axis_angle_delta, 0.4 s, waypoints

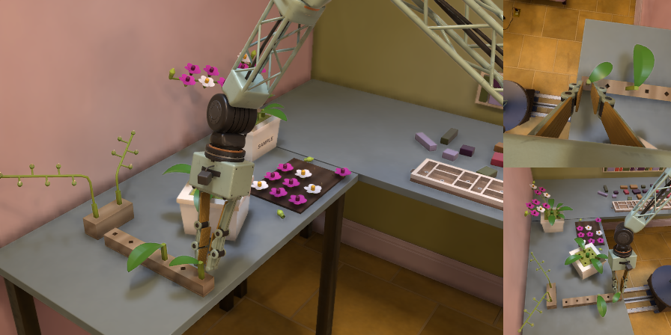R 790 250 73, -3 33 -94, 100 0 -4, 22. Camera 65 1077 921, 51 -71 -49, -81 -59 1

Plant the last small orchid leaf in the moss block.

position: 0.0 0.0 0.1; rotation: 0.16 -0.95 -0.25 0.2; gripper: 0.0
